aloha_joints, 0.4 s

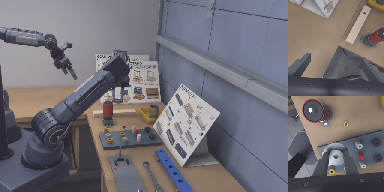R joints 9 45 44 71 -47 87 -5, 549 -131 195, -1 0 -100, 67 -75 -1, 31. L joints 45 19 67 101 -47 52 20, 514 196 259, 48 -14 -86, -26 -96 0, 110. Torso joints 556. Base. Camera -580 -1051 747, 78 52 -34, 58 -81 7
[0.783, 0.338, 1.165, 1.771, -0.812, 0.915, 0.344, 1.00, 0.154, 0.794, 0.768, 1.241, -0.823, 1.519, -0.088, 0.28, 0.556, 0.000, 0.000, 0.000]

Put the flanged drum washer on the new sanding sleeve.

[0.784, 0.337, 1.166, 1.772, -0.811, 0.914, 0.344, 1.00, -0.090, 0.999, 0.720, 0.942, -0.871, 1.597, -0.041, 0.00, 0.556, 0.000, 0.000, 0.000]
